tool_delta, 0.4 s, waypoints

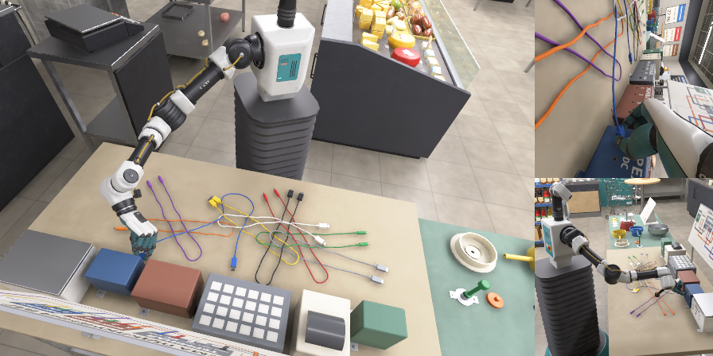R -336 858 406, -14 71 -69, 98 0 -19, 2, tips 16 37 123, 15 64 126, 7 45 63, -10 43 56, -22 42 50. Base. Camera 910, 5 75 66, 100 -7 0

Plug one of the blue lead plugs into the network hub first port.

R508544461498500498514t500487500i500506500m500499504r500499503l500498503
